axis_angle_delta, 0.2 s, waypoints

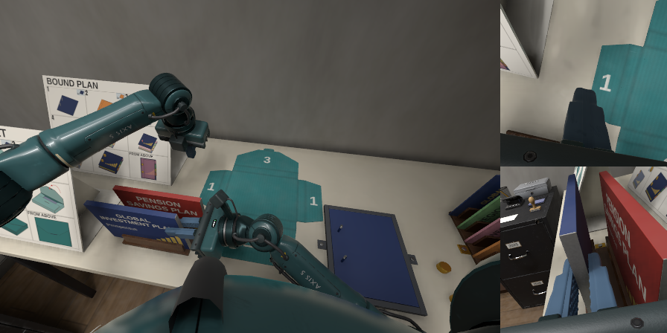R 375 112 109, 33 92 -23, 94 -34 0, 12. L 572 70 149, 28 1 -96, -34 -94 -10, 0. Base. Head -10 46. Camera 109 -14 551, 69 -12 -72, -17 -99 0

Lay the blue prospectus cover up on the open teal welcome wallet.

right position: -0.2 -0.8 5.7; rotation: 0.87 -0.47 -0.17 0.6; gripper: 0.0
left position: 0.0 0.0 0.1; gripper: 0.0
base: -0.1 0.0 0.0
